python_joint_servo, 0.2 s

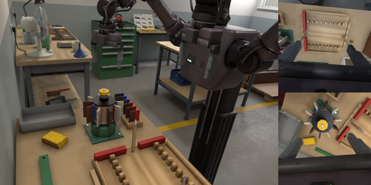R joints 137 11 -127 80 -75 49 114, 534 -91 347, 0 1 -100, -59 81 1, 110. L joints -3 146 35 115 -78 60 143, 375 239 424, 0 0 -100, 0 100 0, 110. Torso joints 779. Base. Camera 812 688 609, -45 -79 -43, -89 46 9
right.servo_j([2.390, 0.198, -2.215, 1.391, -1.306, 0.862, 1.987])
right.gripper.move(0.110)
left.servo_j([-0.054, 2.548, 0.612, 2.009, -1.364, 1.047, 2.488])
left.gripper.move(0.110)
torso.move(0.779)
base.move(0.000, 0.000, 0.000)

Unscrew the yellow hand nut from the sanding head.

right.servo_j([2.379, 0.197, -2.216, 1.377, -1.312, 0.857, 2.088])
left.servo_j([-0.055, 2.546, 0.612, 2.011, -1.363, 1.046, 2.490])
